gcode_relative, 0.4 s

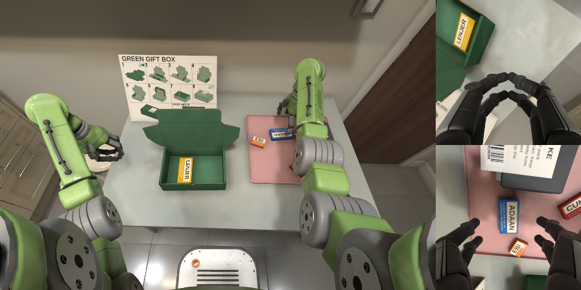R 646 -295 105, 0 0 -100, -99 -12 0, 97, tips 19 -57 147, 18 57 147, -18 57 147, -18 -57 147. L 456 363 159, 8 -22 -97, -49 84 -23, 0, tips 19 6 146, 18 -7 146, -18 -6 146, -18 6 146. Base. Head 0 57. Camera 104 0 770, 54 0 -84, 0 -100 0

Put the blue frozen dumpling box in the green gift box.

T1 G91 G1 X0.1 Y4.2 Z-32.8 A0.0 B0.1 C-0.5 S84.3
T1 M100 (thumb) 0.0 10.7 0.1
T1 M100 (index) 0.0 -6.2 0.0
T1 M100 (middle) 0.0 -7.3 0.0
T1 M100 (ring) 0.0 7.3 0.0
T2 G91 G1 X-0.3 Y0.1 Z0.1
